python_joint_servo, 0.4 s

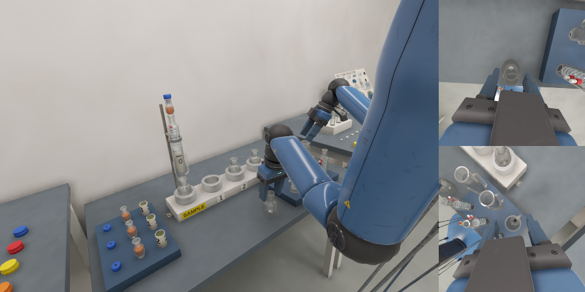R joints 23 11 106 29 -105 -63, 525 -292 185, 32 38 -87, 76 -64 0, 61. L joints -28 2 103 -3 -96 17, 445 39 88, 17 -3 -99, -17 -99 0, 53. Torso joints 655. Camera 41 509 533, 76 -53 -39, -60 -80 -9
right.servo_j([0.406, 0.192, 1.842, 0.513, -1.830, -1.091])
right.gripper.move(0.061)
left.servo_j([-0.483, 0.043, 1.799, -0.057, -1.678, 0.299])
left.gripper.move(0.053)
torso.move(0.655)

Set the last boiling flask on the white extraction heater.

left.servo_j([-0.477, 0.038, 1.797, -0.046, -1.663, 0.296])
left.gripper.move(0.025)
